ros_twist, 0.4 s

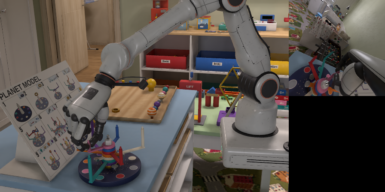R 596 397 94, 15 1 -99, 40 91 7, 0, tips 25 52 154, 27 79 157, 9 64 89, -15 61 79, -31 59 72. Base. Camera 268 1311 590, 16 -93 -33, -99 -16 -2

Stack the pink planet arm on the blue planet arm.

twist: {linear: {x: 0.000, y: 0.000, z: 0.000}, angular: {x: 0.00, y: 0.00, z: 0.00}}
gripper: {position: 0.005}
thumb: {thumb_x: -0.001, thumb_y: -0.017, thumb_z: 0.001}
index: {index_x: -0.003, index_y: 0.021, index_z: 0.000}
middle: {middle_x: 0.000, middle_y: 0.000, middle_z: 0.007}
ring: {ring_x: 0.000, ring_y: -0.003, ring_z: 0.006}
little: {little_x: 0.000, little_y: -0.002, little_z: 0.005}
cmd_vel: {linear: {x: 0.000, y: 0.000}, angular: {z: 0.000}}
